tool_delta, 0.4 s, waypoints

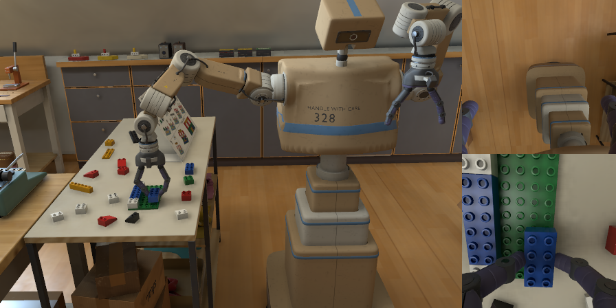R -268 627 1235, 0 100 0, 100 0 4, 25, tips 0 -21 145, 0 21 146. L 504 374 1139, 0 100 0, -100 0 2, 126, tips 0 75 146, 0 -74 147. Base. Camera 666, -1 38 93, 100 3 0

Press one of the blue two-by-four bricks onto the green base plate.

R502500511500500500485t500522490i500468484 L500500501500500500500 B500500500
